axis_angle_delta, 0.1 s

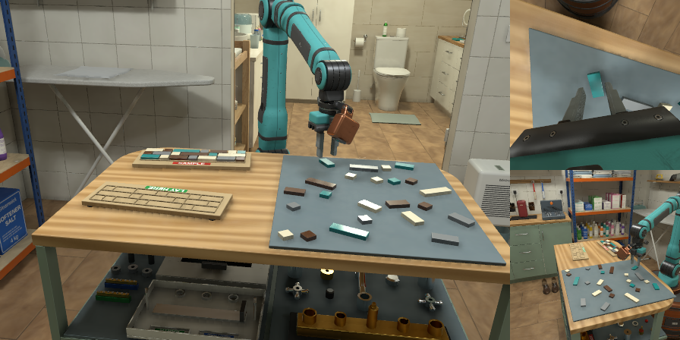R 574 4 48, 0 0 -100, -14 99 0, 36. Camera 1756 -537 492, -90 25 -37, 26 97 2

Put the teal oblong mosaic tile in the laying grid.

position: 0.0 0.1 -0.7
